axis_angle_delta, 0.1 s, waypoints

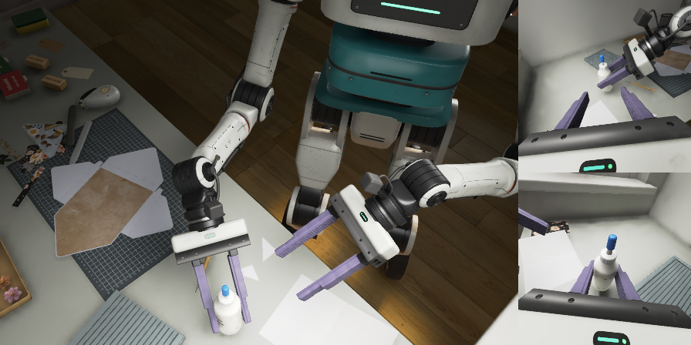R 643 -173 67, 67 47 -58, 57 -82 0, 44. L 556 -85 136, 55 -65 -53, -77 -64 0, 76. Camera 929 -34 873, -60 -18 -78, -29 96 0

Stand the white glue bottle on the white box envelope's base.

right position: -1.4 -2.6 2.0; rotation: -0.15 0.07 0.99 0.2; gripper: 4.2
left position: 0.0 0.0 0.0; rotation: 0.30 0.56 -0.77 0.3
